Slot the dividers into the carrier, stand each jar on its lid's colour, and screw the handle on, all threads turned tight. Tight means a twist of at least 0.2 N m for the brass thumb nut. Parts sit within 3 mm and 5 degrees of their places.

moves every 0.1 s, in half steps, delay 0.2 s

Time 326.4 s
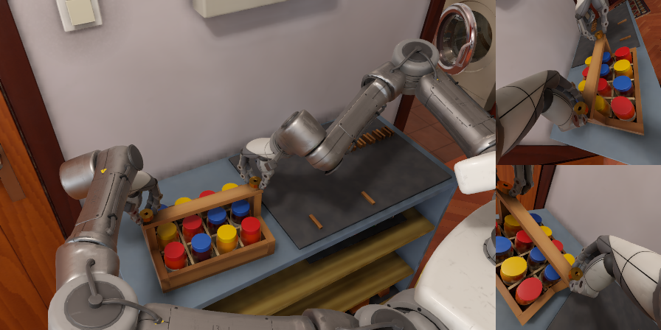C543 R508694444500600499436501577024t515529634i525570635m507569635r488547560e601631476 L444693416499600500443499418023t515469634i526429636m507430636r489453560e455629312

R501498498501610496500t501513497i500497499e411416411 L506496496497612497500t501487497
R501496498503610497500t501513497e417410400 L506498496496612499500t501486496e531520637
R501496498503608497500t501513497e424422392 L504496495496610501500t501486496i499509498
R501496498501578498500t501514496m500497499e447448417 L504496495496578501500t501485496m500507497
R501494498501534498500t501514496 L504496495496534501500t501485496
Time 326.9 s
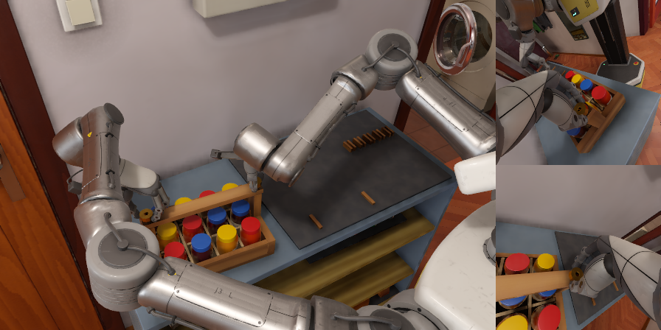C543 R508694444499600500532500595025t515529634i526570635m507570635r488547560e578616457 L444694416500600502400500508023t515470635i526430636m507431635r489453560e457638341

Rt501513497i499496499 Lt501484496m500506498
Rt501512497 L502496494t501484496
R503498499500500500500t501512497 L505498498500500500500t501484496
Rt501513497 Lt501484496
Rt501513497 Lt501484496
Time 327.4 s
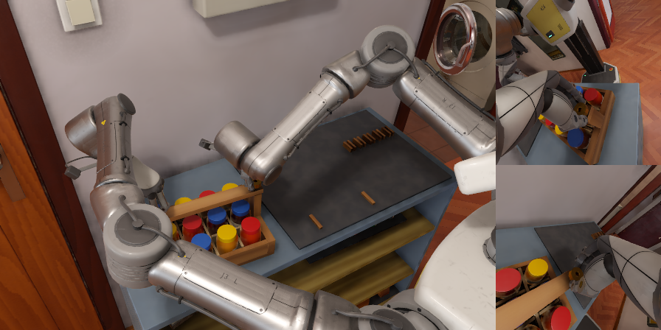C543 R508693443500600501554500584025t515530634i526571635m507570635r488547560e572609447 L444693416500600500405500532023t515471635i526431636m507432635r489453560e461639351

Rt501512497 Lt501484496i499507498
Rt501512497 Lt501484496
R503498499500500500500t501512497 L504498499500500500500t501484496
Rt501512497 Lt501484496
Rt501512497 Lt501484496
Rt501512497 Lt501484496
